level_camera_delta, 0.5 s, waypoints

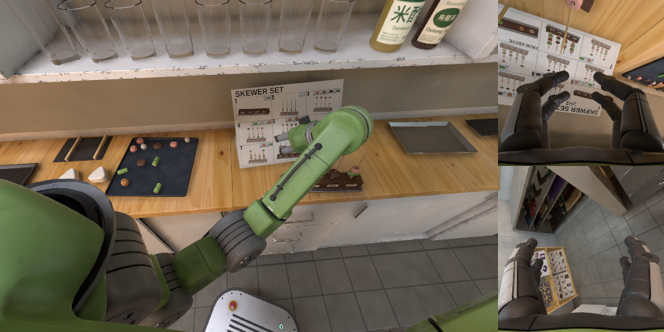R 640 567 -108, 43 66 -62, -70 67 24, 126, tips 18 -74 147, 18 74 147, -18 74 147, -18 -74 147. L 125 442 443, -20 74 64, -91 10 -40, 36, tips 18 26 147, 18 -26 146, -18 -26 147, -18 26 147. Base. Head 19 52. Camera 667, 0 79 61, 100 0 0

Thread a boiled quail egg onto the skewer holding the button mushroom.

R500500500t500500500i500500500m500500500r500500500 L310548574500454503499t500500500i500501500m500501500r500500500 B500500500 E500500
